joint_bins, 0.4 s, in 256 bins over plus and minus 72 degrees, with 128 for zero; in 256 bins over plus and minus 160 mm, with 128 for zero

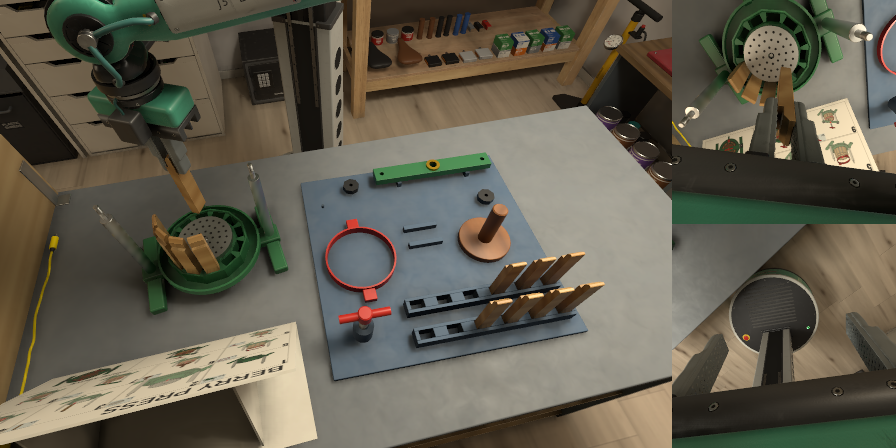R joints 93 42 -80 132 -80 97 -89, 402 -136 330, 0 0 -100, 0 -100 0, 110. L joints 102 25 -103 88 101 -83 63, 631 86 287, -1 0 -100, -4 100 0, 13. Torso joints 760. Base. Camera 922 426 684, -53 -18 -83, -30 95 -2

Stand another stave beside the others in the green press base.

128 128 128 128 128 128 128 255 127 111 129 114 130 127 141 16 128 128 128 128
